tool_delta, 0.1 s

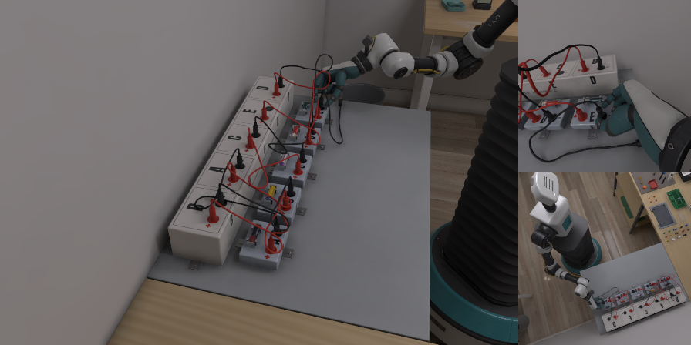R 172 706 1207, -39 69 -61, -86 -3 52, 12, tips 15 28 124, 15 66 125, 7 44 71, -10 41 63, -22 39 58. Base. Camera 1576, -1 63 78, 100 2 0

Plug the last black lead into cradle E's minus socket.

R509501494500500500499t500500500i500499500m500500501r500500501l500500500 B500500500
